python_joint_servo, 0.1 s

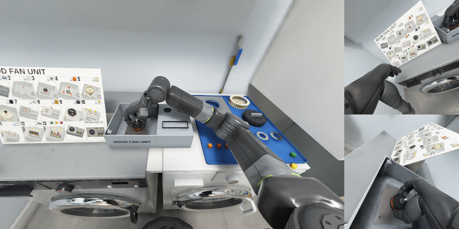R joints 76 26 -57 97 69 -76 3, 532 -18 47, 2 0 -100, 53 85 2, 41, tips 15 18 125, 24 74 125, 6 74 126, -10 43 56, -22 41 51. L joints 123 100 -73 124 97 -92 20, 332 422 204, 0 0 -100, -100 9 0, 96, tips 15 12 123, 21 -106 124, 4 -106 125, -13 -107 122, -28 -104 102. Torso joints 202. Base. Head -20 35. Camera 143 -28 443, 68 -28 -67, -34 -94 5
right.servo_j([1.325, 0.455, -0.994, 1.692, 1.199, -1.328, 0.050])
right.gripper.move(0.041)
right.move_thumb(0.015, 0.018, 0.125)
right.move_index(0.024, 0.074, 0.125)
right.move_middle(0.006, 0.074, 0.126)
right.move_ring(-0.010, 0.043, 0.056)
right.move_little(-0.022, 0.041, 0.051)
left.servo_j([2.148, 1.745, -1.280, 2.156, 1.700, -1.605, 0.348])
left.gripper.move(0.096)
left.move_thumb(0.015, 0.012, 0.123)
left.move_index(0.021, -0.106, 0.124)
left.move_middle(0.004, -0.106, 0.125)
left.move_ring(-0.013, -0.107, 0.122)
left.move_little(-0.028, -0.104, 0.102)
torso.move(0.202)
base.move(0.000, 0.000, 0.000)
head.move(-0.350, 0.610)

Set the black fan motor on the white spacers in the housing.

right.servo_j([1.326, 0.455, -0.994, 1.692, 1.200, -1.329, 0.051])
right.gripper.move(0.045)
right.move_thumb(0.015, 0.016, 0.125)
right.move_index(0.023, 0.077, 0.125)
right.move_middle(0.006, 0.077, 0.126)
right.move_ring(-0.010, 0.042, 0.056)
right.move_little(-0.021, 0.041, 0.052)
